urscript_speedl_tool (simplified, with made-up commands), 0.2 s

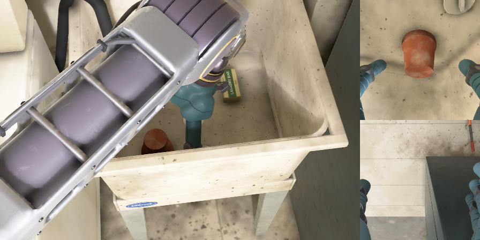R 332 933 -86, 0 100 0, -12 0 99, 202, tips 0 -119 232, 37 116 235, 0 116 235, -37 116 235. L -75 1106 562, -42 88 -22, 45 -1 -89, 150, tips 0 96 232, 37 -164 207, 0 -83 235, -37 -164 207. Camera 1198, -3 88 48, 100 3 0

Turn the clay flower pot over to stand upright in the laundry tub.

right: speedl(in_tool([0.000, 0.000, 0.000, 0.00, 0.00, 0.00]), a=5)
right: rq_move(0)
right: set_thumb([0.000, 0.000, 0.000])
right: set_index([0.000, 0.000, 0.000])
right: set_middle([0.000, 0.000, 0.000])
right: set_ring([0.000, 0.000, 0.000])
left: speedl(in_tool([0.015, -0.001, 0.059, 0.00, 0.00, 0.00]), a=5)
left: rq_move(88)
left: set_thumb([0.000, -0.029, 0.000])
left: set_index([0.000, 0.000, 0.000])
left: set_middle([0.000, 0.035, 0.000])
left: set_ring([0.000, 0.000, 0.000])
